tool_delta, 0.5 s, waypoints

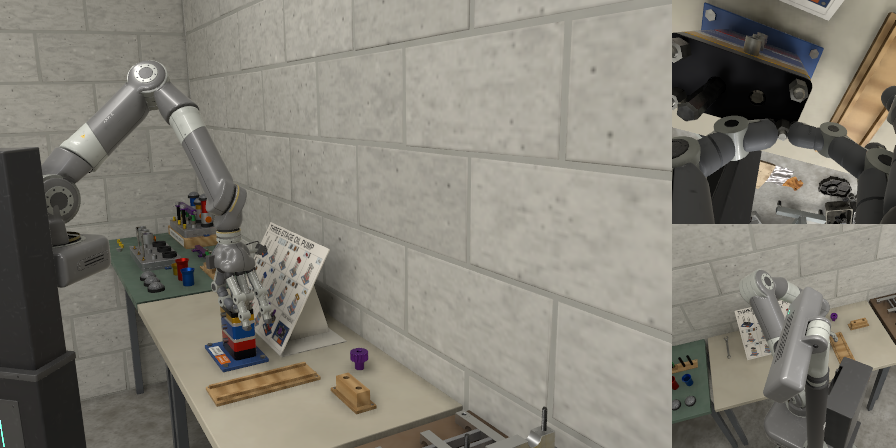R -268 505 1402, 0 100 0, 69 -1 -73, 7, tips 0 -17 157, 30 94 176, 0 13 159, -30 95 176. Base. Camera 645, -1 21 98, 100 3 0

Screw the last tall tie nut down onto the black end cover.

R500500500500500500515t500491501i500513494m500508501r500512494 B500500500
